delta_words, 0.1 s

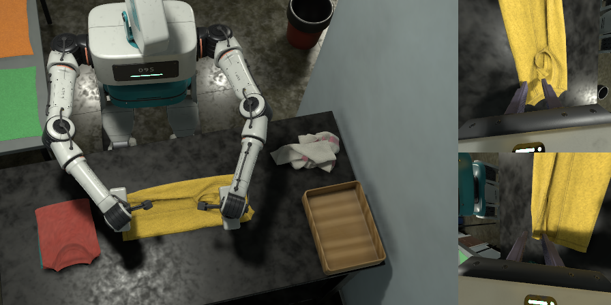R -209 1827 679, -7 86 51, 13 51 -85, 39. L 121 1817 653, -3 95 30, -15 -30 94, 38. Base. Camera 1882, 7 90 43, 100 -7 0

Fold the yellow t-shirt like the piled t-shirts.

R up 23 away 3 tipnear 6 tipright 1 open 2 L right 9 up 20 away 2 tipnear 6 B500500500
